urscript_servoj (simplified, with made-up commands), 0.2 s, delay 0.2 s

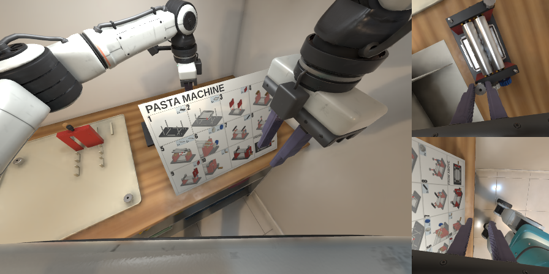R joints 126 42 -98 128 -59 88 155, 301 -140 230, 0 0 -100, -95 -32 0, 37. L joints 91 8 -84 56 88 -96 148, 572 51 132, 0 0 -100, 99 16 0, 24. Torso joints 387. Base. Camera 145 -1 488, 61 -1 -80, -2 -100 0
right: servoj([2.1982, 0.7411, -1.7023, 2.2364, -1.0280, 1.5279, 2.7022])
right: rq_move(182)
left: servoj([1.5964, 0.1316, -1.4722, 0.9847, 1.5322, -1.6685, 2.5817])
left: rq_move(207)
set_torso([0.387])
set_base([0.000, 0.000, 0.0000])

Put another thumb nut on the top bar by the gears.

right: servoj([2.1975, 0.7408, -1.7029, 2.2352, -1.0286, 1.5280, 2.7013])
left: servoj([1.5716, 0.1337, -1.4779, 0.9885, 1.5168, -1.6467, 2.5812])
left: rq_move(253)
set_base([0.000, 0.000, 0.0003])
